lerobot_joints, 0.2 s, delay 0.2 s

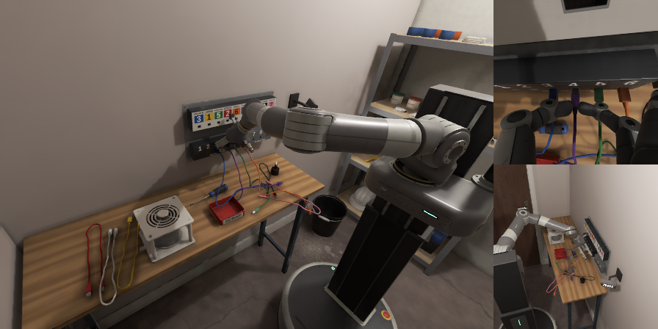R joints 22 83 -75 98 -54 -58 -110, 277 -681 994, 8 -54 -84, -99 7 -14, 8, tips 0 -17 158, 30 126 155, 0 14 160, -30 126 156. Torso joints 908. Base. Camera 845 128 1562, -55 -63 -55, -78 62 7
{"j1.pos": 22.4, "j2.pos": 82.9, "j3.pos": -74.6, "j4.pos": 97.9, "j5.pos": -53.9, "j6.pos": -57.8, "j7.pos": -109.5, "grip.pos": 5, "thumb_x.pos": 0.0, "thumb_y.pos": -17.4, "thumb_z.pos": 157.7, "index_x.pos": 30.3, "index_y.pos": 126.5, "index_z.pos": 155.4, "middle_x.pos": 0.0, "middle_y.pos": 13.8, "middle_z.pos": 160.0, "ring_x.pos": -30.3, "ring_y.pos": 126.2, "ring_z.pos": 155.6, "t1.pos": 907.8, "forward.pos": 0.0, "left.pos": 0.0, "turn_left.pos": 0.0}

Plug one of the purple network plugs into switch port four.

{"j1.pos": 25.2, "j2.pos": 81.4, "j3.pos": -72.2, "j4.pos": 98.1, "j5.pos": -48.6, "j6.pos": -59.9, "j7.pos": -113.3, "grip.pos": 0, "thumb_x.pos": 0.0, "thumb_y.pos": 1.8, "thumb_z.pos": 146.0, "index_x.pos": 30.3, "index_y.pos": 125.5, "index_z.pos": 155.9, "middle_x.pos": 0.0, "middle_y.pos": -16.9, "middle_z.pos": 138.6, "ring_x.pos": -30.3, "ring_y.pos": 126.3, "ring_z.pos": 155.8, "t1.pos": 907.4, "forward.pos": -0.1, "left.pos": 0.0, "turn_left.pos": 0.0}
